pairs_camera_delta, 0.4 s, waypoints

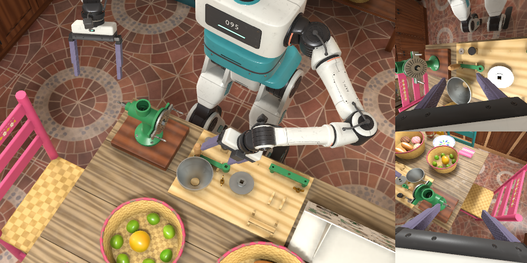R -316 -186 1695, -1 86 51, -99 -8 11, 128. L 65 71 1700, -46 21 86, 83 46 33, 94. Base. Camera 1664, -1 -49 -87

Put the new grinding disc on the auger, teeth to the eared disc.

R: position x=+0 y=+0 z=+0 | L: position x=+61 y=+56 z=+21 rotation rx=-14.7 ry=+22.7 rz=+4.4
